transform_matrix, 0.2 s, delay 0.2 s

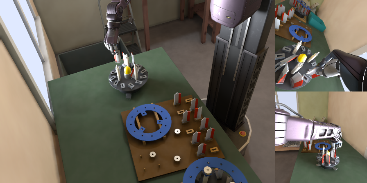R 513 -316 1045, 3 2 -100, 83 56 3, 0, tips 12 33 105, 20 43 106, 6 44 106, -8 35 50, -18 34 45. Base. Camera 1050 578 1853, -40 -56 -73, -75 65 -9
matrix: -0.557 0.830 0.027 0.513 0.830 0.557 0.015 -0.316 -0.002 0.031 -1.000 1.045; gripper: 0.000; thumb: 0.012 0.033 0.105; index: 0.020 0.043 0.106; middle: 0.006 0.044 0.106; ring: -0.008 0.035 0.050; little: -0.018 0.034 0.045
base: 0.000 0.000 0.000

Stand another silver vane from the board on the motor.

matrix: -0.553 0.833 0.028 0.513 0.833 0.553 0.012 -0.321 -0.005 0.030 -1.000 1.022; thumb: 0.013 0.043 0.102; index: 0.020 0.040 0.105; middle: 0.005 0.039 0.103; ring: -0.008 0.034 0.050
